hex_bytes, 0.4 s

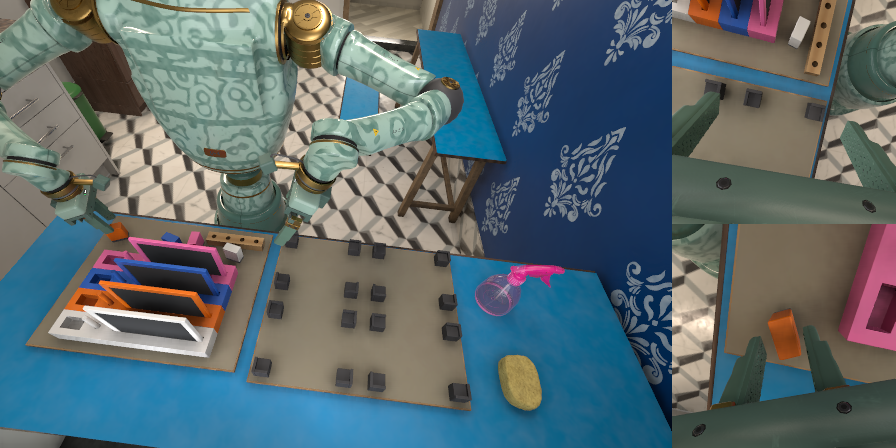R -534 647 479, 17 98 6, 32 1 -95, 35. L -68 492 399, -41 91 4, 9 0 100, 110. Base. Camera 724, 5 79 61, 100 -7 0

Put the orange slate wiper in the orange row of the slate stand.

7D48089137FB7F377EAEC800800800800800800000800800800
